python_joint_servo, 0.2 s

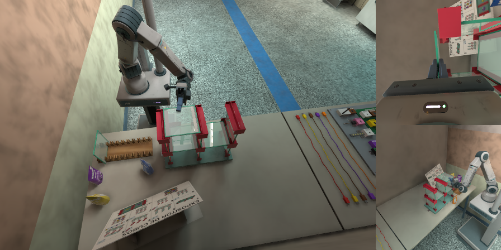R joints -28 25 42 132 -110 98 -122, 435 292 1198, 99 -16 0, 1 0 -100, 4. Torso joints 594. Base. Camera 907 322 1825, -53 1 -85, 4 100 -1
arm.servo_j([-0.490, 0.445, 0.734, 2.305, -1.921, 1.711, -2.122])
arm.gripper.move(0.004)
torso.move(0.594)
base.move(0.000, 0.000, 0.000)

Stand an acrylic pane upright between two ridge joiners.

arm.servo_j([-0.497, 0.462, 0.728, 2.307, -1.929, 1.725, -2.108])
arm.gripper.move(0.000)
